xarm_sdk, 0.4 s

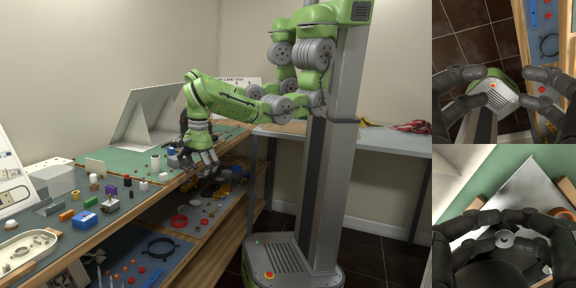R 490 -229 875, -1 0 -100, -97 -26 1, 0, tips 18 -9 130, 18 4 130, -18 18 130, -18 -19 130. L 495 390 883, 1 -2 -100, 71 -71 3, 35, tips 18 26 131, 18 -25 131, -18 -26 131, -18 25 130. Base. Camera 525 1252 1248, -10 -95 -29, -100 9 2
right.set_servo_cartesian([490.1, -228.7, 874.7, 179.6, 0.4, -74.8])
right.set_gripper_position(0)
right.move_thumb(18.5, -9.2, 130.1)
right.move_index(18.4, 3.9, 130.3)
right.move_middle(-18.4, 18.4, 130.4)
right.move_ring(-18.4, -18.6, 130.4)
left.set_servo_cartesian([495.2, 389.7, 883.3, 178.5, 0.5, 44.9])
left.set_gripper_position(235)
left.move_thumb(18.4, 25.9, 130.9)
left.move_index(18.4, -25.1, 130.6)
left.move_middle(-18.4, -25.7, 130.6)
left.move_ring(-18.4, 25.4, 130.4)
base.move(0.0, 0.0, 0.0)

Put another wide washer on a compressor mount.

right.set_servo_cartesian([489.7, -228.9, 861.9, 179.6, 0.4, -74.8])
right.set_gripper_position(1)
right.move_thumb(18.5, -7.6, 129.2)
right.move_index(18.4, 1.2, 129.0)
right.move_middle(-18.4, 15.3, 128.8)
right.move_ring(-18.4, -15.6, 128.8)
left.set_servo_cartesian([495.4, 389.8, 883.2, 178.5, 0.4, 44.9])
left.set_gripper_position(240)
left.move_thumb(18.4, 25.8, 130.9)
left.move_index(18.4, -25.3, 130.7)
left.move_middle(-18.4, -25.8, 130.5)
left.move_ring(-18.4, 25.0, 130.9)
